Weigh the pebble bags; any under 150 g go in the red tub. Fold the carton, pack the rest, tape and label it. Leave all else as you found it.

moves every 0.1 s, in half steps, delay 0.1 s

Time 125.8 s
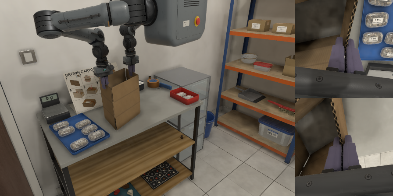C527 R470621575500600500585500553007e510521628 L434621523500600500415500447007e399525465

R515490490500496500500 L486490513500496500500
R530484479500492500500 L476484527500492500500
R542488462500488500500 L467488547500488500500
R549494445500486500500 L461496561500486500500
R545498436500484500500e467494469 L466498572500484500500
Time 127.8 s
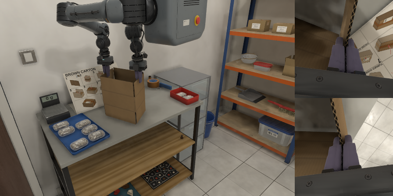C527 R483619536501600500593500463007e490521602 L430618569499600499407500537007e406518508

R491500486496538502500e495492489 L510500515504538498500
Re499496498 L503500505
hold
L501498502
B500501499
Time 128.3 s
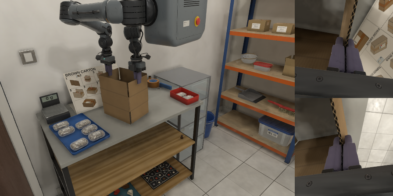C527 R482619533501600500578500438007e488521600 L432618572499600500422500562007e408517511

R499500498497500504500 B498506490
B495515474
L500500500503500496500 B493524457
B491531445
B490534440
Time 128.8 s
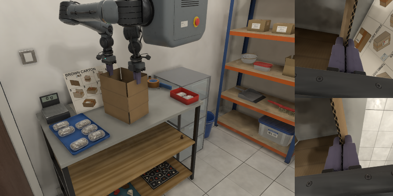C527 R481619531500600500573500432007e492521597 L434618574500600500426500568007e405517515

R499498498 B491533443
B492527452
B494518466
B497508484
R500500500497500504500
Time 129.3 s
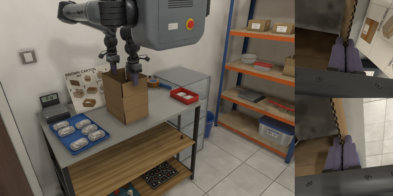C527 R478618526500600500559500419007e502520588 L440618577500600500441500581007e401517525

hold
hold
hold
hold
R497510499 L497510499
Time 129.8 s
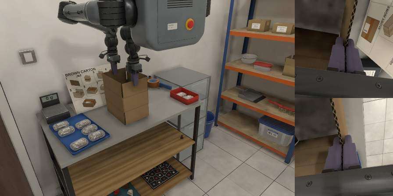C527 R478618526500600500558500419007e502521588 L441618578500600500441500581007e401517526

R495518498 L496518495
R496514497 L496514497
R497504499 L500504500
hold
L500500500503500496500
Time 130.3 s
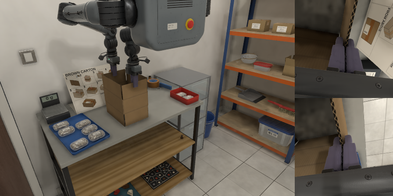C527 R477621526500600500559500419007e502522588 L440621577500600500441500581007e400519525

hold
R499500498500500500540 L503502501500500500540
R499500498500500500540 L503502501500500500540
R501500502500500500540 L499502498500500500540
R500500500500500500540 L499502498500500500540
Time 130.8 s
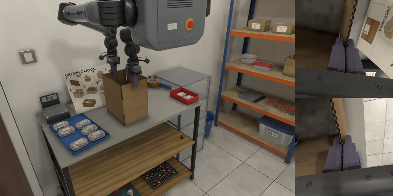C527 R477621526500600500558500419007e502522588 L440621577500600500442500581007e400519525

R500500500500500500540 L499502498500500500540
R500500500500500500539 L500500500500500500540
L501498502500500500540
L501500502500500500540
L500500500500500500540
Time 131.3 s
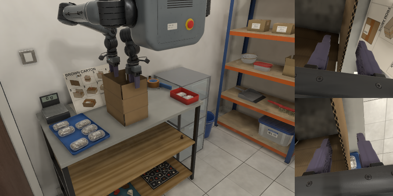C527 R477621526500600500558500419051e502522588 L440621577500600500442500581055e400519525

L500500500500500500532
hold
hold
R501500502499498503500 L500498496501500497500
R507502514491498513500 L498492477505500493500
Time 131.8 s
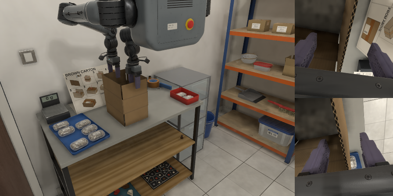C527 R477621526500600500559500419057e502522588 L440621577500600500442500581094e400519525

R514504529483500524500 L495488458509500487500
R516504537483500528500 L499484452511500486500
R510504535487500528500 L503484447509500487500
R496502533502500523500 L519490447
R484502532519500522500 L533500444501500497500e487498477
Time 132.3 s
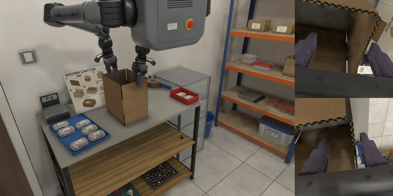C527 R480622534477597489559504419057e521525604 L440617565511599508441500581094e389519510

R476506534532500525500e464492475 L535508452
R474514537540502527500e442500459 L531514458
R474528537546502531500 L525520468
R480542532544500532500 L519524471
R487536520531498523500 L518536469
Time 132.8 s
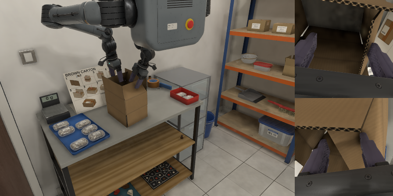C527 R473625543454586520552545427057e511527597 L448620554511599509441499581094e388520507

R492528511520500513500 L522546472
R496522506 L519552475
L515552480
L508534489
hold
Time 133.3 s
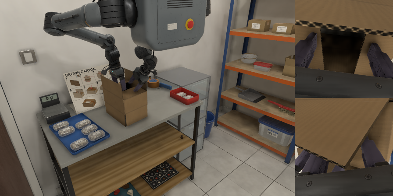C527 R472629545447579529548557433056e505535589 L452632548511599509441499581094e389529507

hold
R499502503 L502518499
R501496506500500500500 L502532499
R505484515493498495500 L502524499
R510470526481496489500e550416567 L500512500
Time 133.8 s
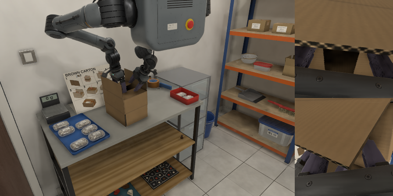C527 R473629545447580528549556433057e506534589 L452636548511599508441500581093e389531507

R508464539469492482500e594394592
R502462546460488477500e621400595
R493444554456490479500
R486424562459494480500 L500504500
R487426575464496484500
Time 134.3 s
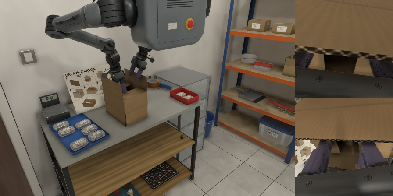C527 R473616559462592498561524424057e530510610 L452636548511599508442500581094e389532507

R497450590466498490500
R507488588473498495500e578496518
R508522572481498498500
R494544538489500501500
R477552502
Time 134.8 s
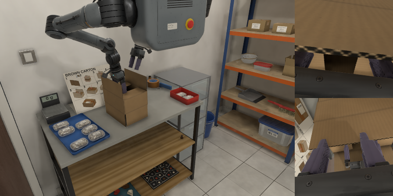C527 R473612580469592475563500423057e553504617 L452636548511599508442500581094e389532507

R459548471500500500500
R445536455
R441538451502500499500e423530479
R444552454502500499500e423540473
R460562468507500492500e422538467 L502488499502496499500
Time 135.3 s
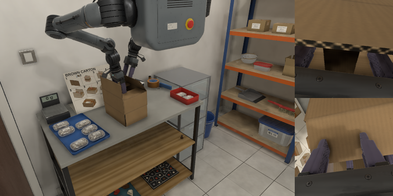C527 R460624571469592474564500423057e539514614 L452636548511599508442500581094e389532507

R479560484515502481500 L500462496502492499500
R488546494518502478500 L491432486501492497500
R495530498515500484500 L484408481502494495500
R498518501507500492500 L478400473505496493500e465436432
L470400466507498492500
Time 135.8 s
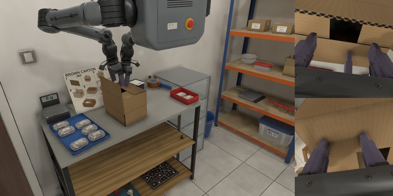C527 R455634567482597485563500423057e520520604 L450619544513599511437500578094e385524501

L453430449506500490500
L432474433507502488500
L443498443506500490500
L474502475505500496500
hold
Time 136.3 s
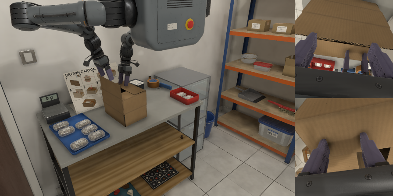C527 R454634567482597485563500423057e519520604 L437608531521596517437500577094e378517466

hold
L500506500
L496532497
L497556499498498501500
L519544517e503518552
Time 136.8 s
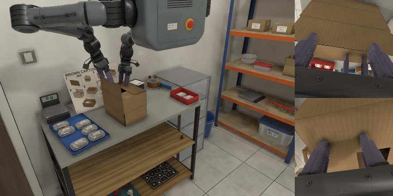C527 R455634567482597485563500423057e519520604 L436613531521596517437500577094e378519464

L546524535497500504500e502508590
L557520539496500506500e510512608
L562528532495500507500e522522614
L565536515492500511500e530526617
L566538499488502512500e541528616
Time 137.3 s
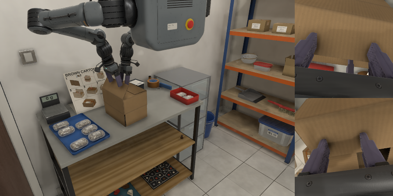C527 R455634568483598486563500423057e519520604 L449621539516598514436500577093e381523488

L565538488485502516500e559530622
L561534488483500519500e572528625
L552534497485500514500e570528599
L542536504491502509500
L524532504
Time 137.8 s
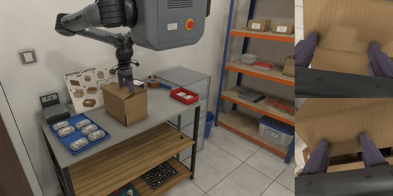C527 R455634568483598486564500423057e519520604 L464631538501600501436500577094e397531519

L511528504498500501500
L503516501
hold
L502504499
hold
R504506503500500500513
R522476518501498502500
